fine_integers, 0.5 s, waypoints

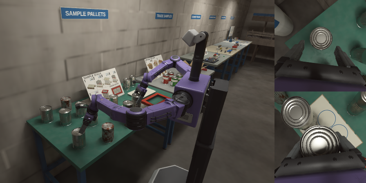R 479 -46 168, 29 34 -89, 76 -65 0, 89. L 597 443 155, 39 22 -89, 51 -86 1, 94. Base. Camera -91 1120 847, 39 -82 -42, -89 -46 6
47858,-4646,16798,-26222,-11973,-6215,8911,59674,44267,15518,-28477,-7741,-6727,9400,0,0,0

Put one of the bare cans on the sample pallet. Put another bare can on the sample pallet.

48022,-3404,15067,-26219,-11975,-6229,7904,61468,45122,11418,-28590,-7468,-6718,9400,1,0,0
